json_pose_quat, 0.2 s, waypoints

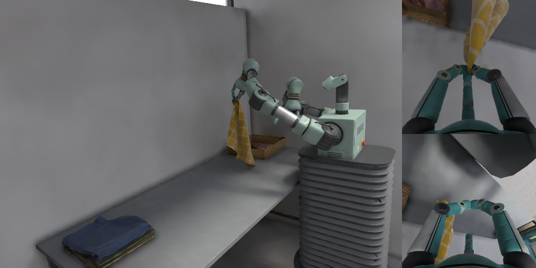R 297 13 1093, 2 21 -98, -15 97 20, 58, tips 0 -3 143, 5 7 144, -86 49 137. L 621 90 1260, 58 -14 -81, -48 73 -48, 0, tips 0 7 148, 5 -7 148, -4 -6 147. Base. Camera -371 1634 1492, 63 -74 -24, -78 -63 -8
{"right": {"position": [0.297, 0.013, 1.093], "rotation": [0.015, -0.072, 0.992, 0.103], "gripper": 0.058, "thumb": [0.000, -0.003, 0.143], "index": [0.005, 0.007, 0.144], "middle": [-0.086, 0.049, 0.137]}, "left": {"position": [0.621, 0.090, 1.260], "rotation": [0.260, -0.321, 0.894, -0.173], "gripper": 0.000, "thumb": [0.000, 0.007, 0.148], "index": [0.005, -0.007, 0.148], "middle": [-0.004, -0.006, 0.147]}, "base": [0.000, 0.000, 0.000]}

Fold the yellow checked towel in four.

{"right": {"gripper": 0.043, "thumb": [0.000, 0.002, 0.140], "index": [-0.003, -0.002, 0.139]}, "left": {"position": [0.613, 0.101, 1.280], "rotation": [0.260, -0.366, 0.875, -0.182], "gripper": 0.054, "thumb": [0.000, -0.029, 0.119], "index": [-0.033, 0.019, 0.104], "middle": [0.033, 0.019, 0.104]}}
